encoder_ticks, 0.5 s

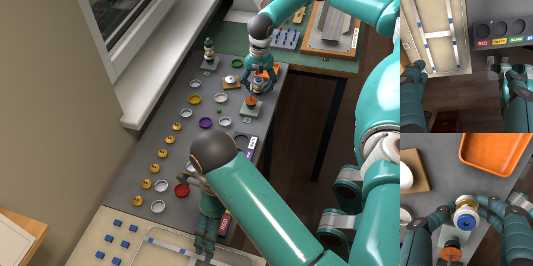R joints 115 54 -72 108 92 -91 -131, 485 -76 25, 0 0 -100, -86 -50 0, 30, tips 0 -24 146, 12 24 147, -12 23 146. L joints -51 93 103 115 111 -104 115, 331 460 175, 0 0 -100, 0 -100 0, 126, tips 0 75 145, 12 -74 147, -12 -74 147. Torso joints 305. Base. Camera 154 717 834, 39 -51 -77, -86 -50 -11
3351,2667,1233,3274,3093,1015,557,30,0,-24,146,12,24,147,-12,23,146,1471,3101,3221,3358,3315,864,3353,126,0,75,145,12,-74,147,-12,-74,147,305,0,0,2048

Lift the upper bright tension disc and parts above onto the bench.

3345,2665,1229,3274,3086,1022,554,15,0,-20,145,12,20,146,-12,21,146,1471,3101,3219,3359,3314,866,3353,126,0,75,145,12,-74,147,-12,-74,147,306,0,0,2048
